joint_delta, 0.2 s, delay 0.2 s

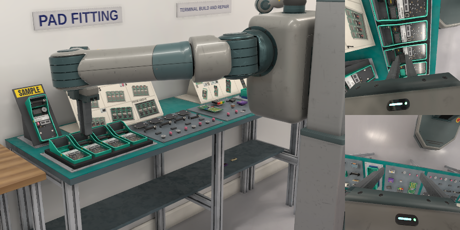R joints -21 119 18 126 -70 70 -138, 438 -414 214, 0 0 -100, 0 100 0, 128. L joints 85 53 -90 94 -93 86 -49, 630 359 74, 0 -1 -100, -100 1 0, 19. Torso joints 622. Base. Camera -617 1140 572, 69 -66 -30, -70 -72 -1

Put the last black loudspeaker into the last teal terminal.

R504501502498505505498500 L508544481421511485370496 T496 B500500500
